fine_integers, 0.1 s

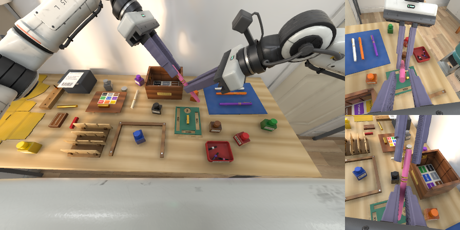R 441 -58 182, 30 64 -71, 90 -43 0, 12. L 465 -5 230, -30 -64 -71, -95 23 19, 29. Base. Head 0 56. Camera 141 0 453, 56 0 -83, 0 -100 0
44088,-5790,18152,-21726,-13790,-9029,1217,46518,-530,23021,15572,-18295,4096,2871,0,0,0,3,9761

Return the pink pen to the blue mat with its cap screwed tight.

44092,-5806,18151,-21726,-13787,-9029,20,46548,-550,23039,19127,-14024,1872,2871,-5,-1,-1,-16,9757
